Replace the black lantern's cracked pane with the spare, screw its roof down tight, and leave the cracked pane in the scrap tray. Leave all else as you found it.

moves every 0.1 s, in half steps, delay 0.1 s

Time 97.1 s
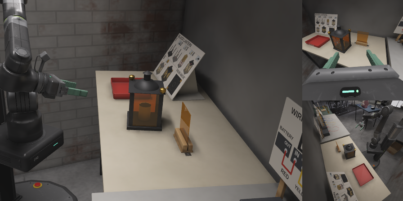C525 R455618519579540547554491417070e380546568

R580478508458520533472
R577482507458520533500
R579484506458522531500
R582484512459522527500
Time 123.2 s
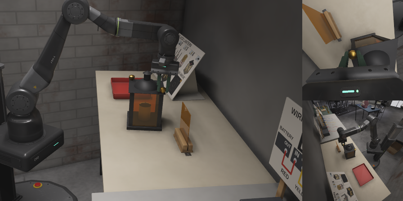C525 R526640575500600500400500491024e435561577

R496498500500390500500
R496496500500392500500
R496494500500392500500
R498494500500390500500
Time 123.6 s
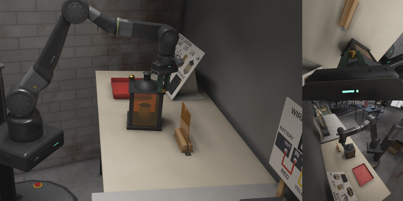C525 R526639576500600500440500420024e435561577

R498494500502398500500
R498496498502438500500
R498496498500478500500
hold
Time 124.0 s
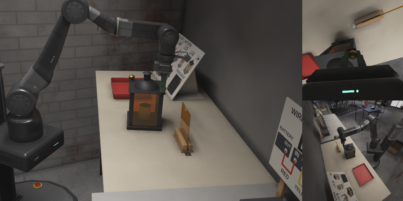C525 R526639575500600500495500400024e435561577

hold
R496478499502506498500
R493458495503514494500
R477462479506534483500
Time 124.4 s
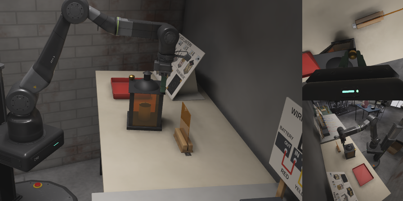C525 R526636575501600501492501400025e433560576

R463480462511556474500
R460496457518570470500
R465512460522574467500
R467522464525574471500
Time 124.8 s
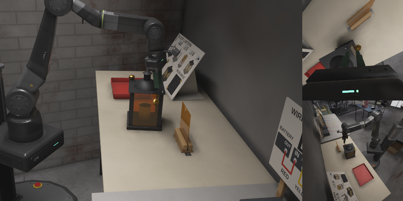C525 R519633568522597506452517414000e414551571

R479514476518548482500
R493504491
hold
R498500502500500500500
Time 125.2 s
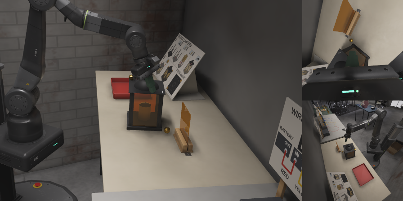C525 R515636564535593508432531433000e408550570

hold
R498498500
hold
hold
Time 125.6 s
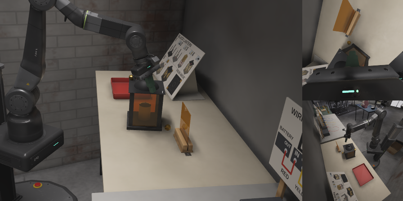C525 R515636564535593508432531433000e408550570

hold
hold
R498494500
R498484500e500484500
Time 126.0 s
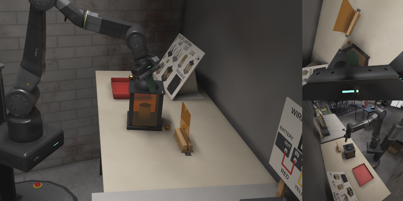C525 R515636564535593508432531433000e408549570

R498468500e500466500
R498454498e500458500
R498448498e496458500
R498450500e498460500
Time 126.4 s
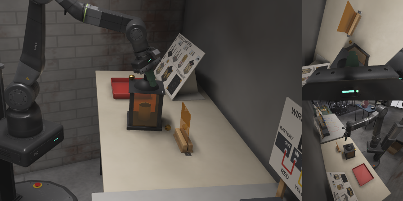C525 R515626564535593508432531433000e408541570

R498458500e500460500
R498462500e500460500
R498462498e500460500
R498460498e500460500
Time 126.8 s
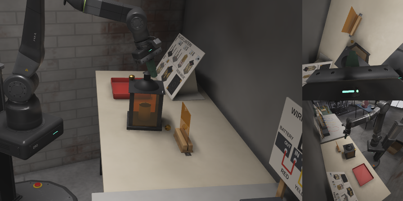C525 R515617564535593508432531433000e408532570

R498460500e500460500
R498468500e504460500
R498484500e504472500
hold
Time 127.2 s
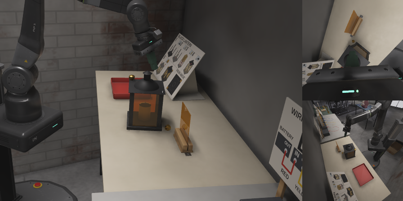C525 R515611564535593508432531433000e408524570

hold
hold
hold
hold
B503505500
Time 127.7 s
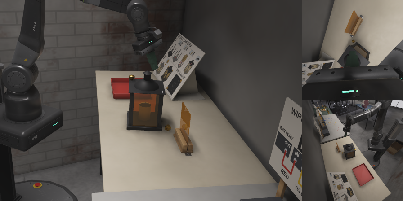C525 R515611564535593508432531433000e408524570

B510516500
B518529500
B525539500
B529544500
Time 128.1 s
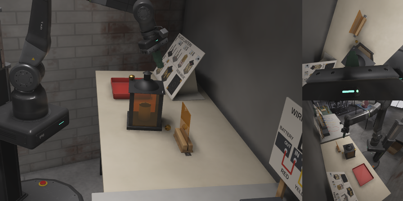C525 R526611572535593508432531433000e419524577

B529545500
B525540500
B519531500
B512518500
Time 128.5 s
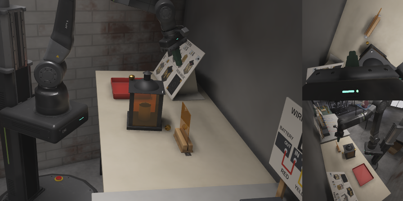C525 R544611584535593508432531433000e436524589

hold
hold
hold
hold
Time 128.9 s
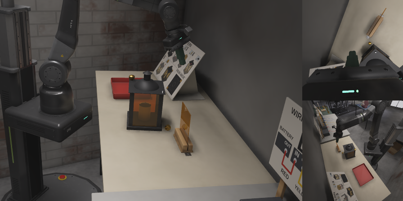C525 R544611584535593508432531433000e437524590

hold
hold
hold
R507518505501512508534
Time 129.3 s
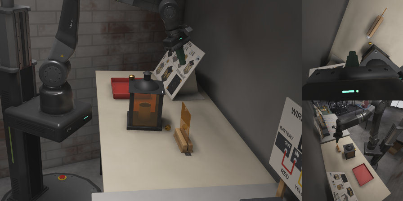C525 R545611584535593508432531433000e438524590

R518540512500528518500
R522560513497544529500
R517568510496560535500
R511568507492568535500
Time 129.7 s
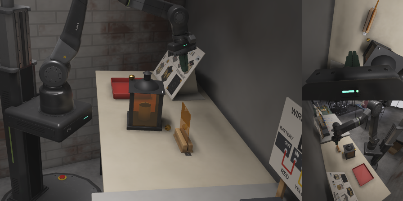C525 R549623587517599498410514459023e454530594

R504564501486570534500
R498560498480568533500
R496558497475568529500
R493556495471568526500
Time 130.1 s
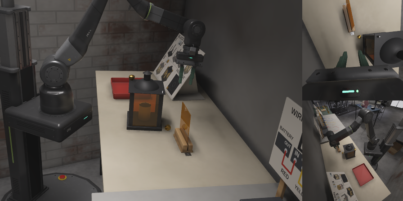C525 R550637587487598483401488511034e473542599

R489556493465568524500
R487558492461566523500
R487560492456562520500
R485568490452558518500
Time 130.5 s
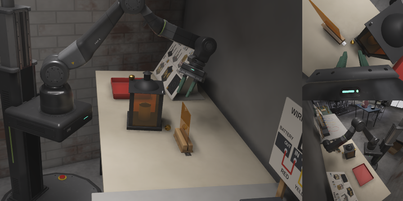C525 R548650585458585469422484561034e490558604

R480576488450554516500
R478582485463538511500
R476582485478520505500
R478568485
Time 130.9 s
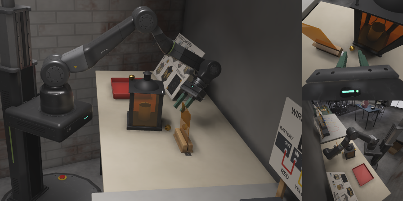C525 R544668583441571462445499584034e502574606

R482550488
R487532492
R491518495
R496506497
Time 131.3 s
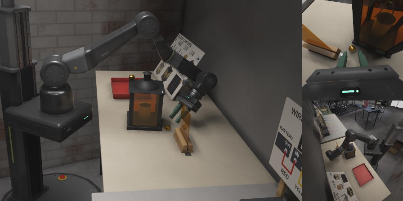C525 R541677581441571461445500584034e504577606

hold
hold
R489508493
R480518488500498500500
R478522485500496500500
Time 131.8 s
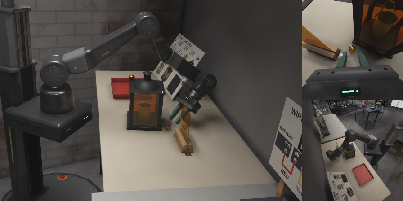C525 R540678580441571461445500584034e504577605

R478522485
R480520484500498498500
R482516486500496498500
R489508493
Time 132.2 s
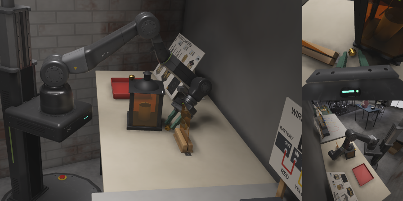C525 R535683576442571460443500582034e504577604

R496502499
hold
R498498498500500500466
hold
hold
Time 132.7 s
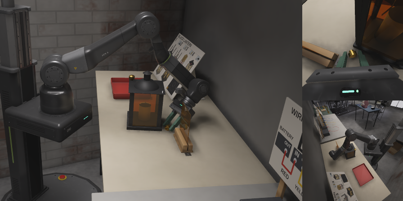C525 R535684576442571459442500582034e504577604

hold
hold
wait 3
R504484503
R511466509
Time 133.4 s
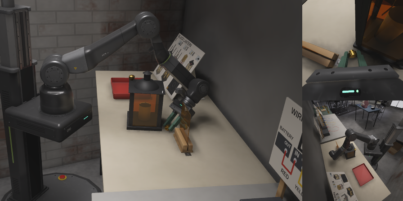C525 R535684576442571459442500582027e503577604

R518442516
R525422519
R524400517
R518388512502500498500
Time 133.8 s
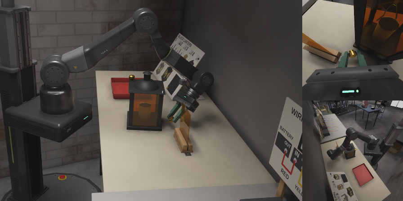C525 R540670580443571459442500582027e499570605

R511388509511500478500
R509396505521498459500
R504408501526498448500
R502420500528496446500
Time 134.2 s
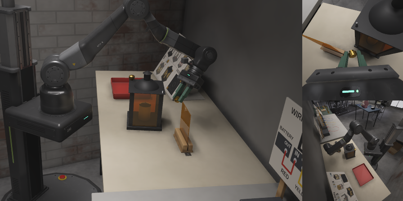C525 R543646582460586467442503581027e482549601

R502424498530496446500
R500424496529496444500
R493420495528498446500
R489418493524498453500
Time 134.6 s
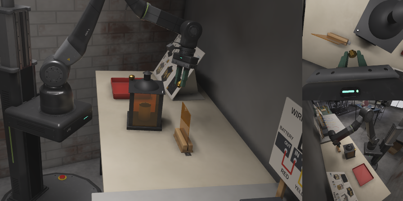C525 R543630581500599488442510581027e456531593

R489436491516498468500
R491460493508498483500
R496480497
hold
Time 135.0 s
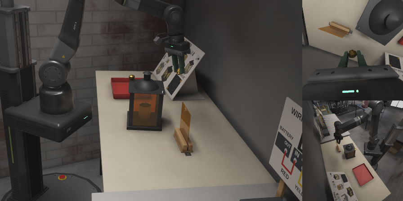C525 R541618580521598498444513582027e444526591

hold
hold
hold
hold
B498497500
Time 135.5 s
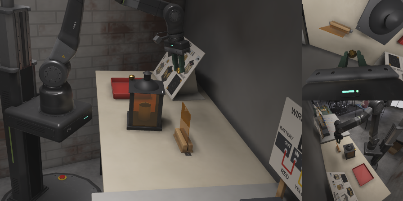C525 R541618580521598498444513582027e444526591

B491488500
B483476500
B475465500
B470458500
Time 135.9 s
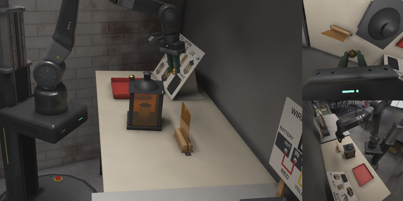C525 R532618574521598498444513582027e433526584

B467455500
B468456500
B472461500
B478469500
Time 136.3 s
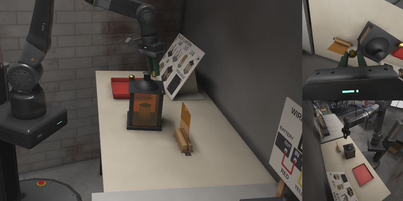C525 R511617561521598498444513582027e414526572

B485480500
B493492500
hold
hold
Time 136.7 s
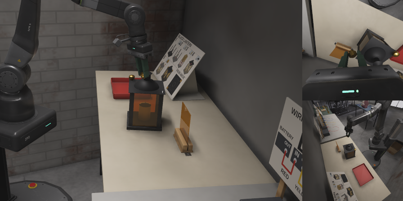C525 R505617558521598498444513582027e408526569

hold
hold
R494476499
R495458493500502498500
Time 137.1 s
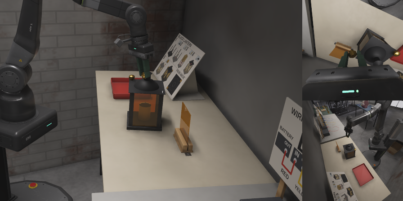C525 R506616558521598498444513582027e407526569

R505468461503508496500
R519494427505514491500
R529532408507520489500
R533558405508524487500
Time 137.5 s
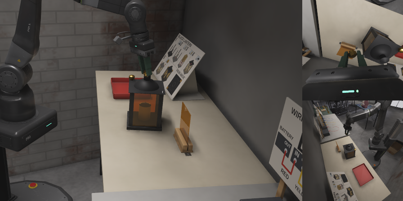C525 R509615545526597500453513587027e409527565

R533574411510528483500
R530580416512530480500
R528586420514532482500
R529588424514532482500
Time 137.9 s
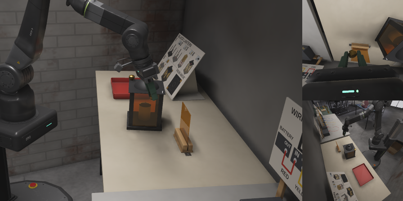C525 R517633526538593502475509596027e421532557

R529592428516530482500
R526594432516528482500
R524598437516526484500
R521602443514524486500
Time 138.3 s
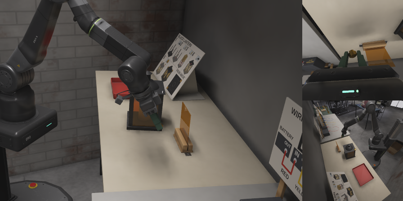C525 R523654511549587503497498600027e434541546

R518608451513520488500
R513608462511516489500
R507590477
R503568490
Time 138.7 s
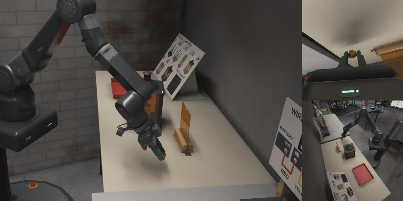C525 R527677502556583504508490599027e446555535

R500546498
R498530502500502500510
R498512502500500500509
hold
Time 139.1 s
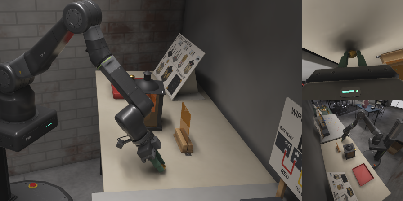C525 R527684502556583504508490599027e450559533

R498500500500500500500
hold
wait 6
R500498502
hold
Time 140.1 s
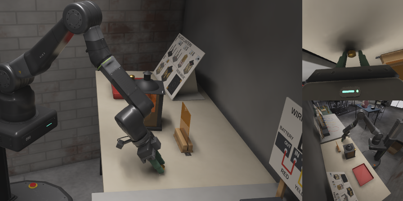C525 R527684502556583504508490599036e450559533

hold
hold
R498476502500500500506
R498450502502502500500
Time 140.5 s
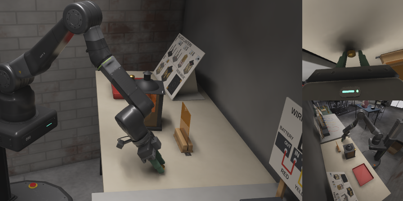C525 R527682502556583504508490599036e449558534

R497424506504510498500
R494408515508520497500
R490398533516530496500
R484398552522538495500
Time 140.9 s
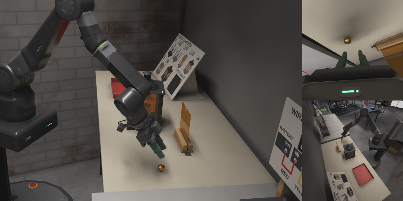C525 R526663505558582501522483596036e439546541

R482404565527546493500
R479412575533550492500
R474420584539554493500
R473426590546556494500
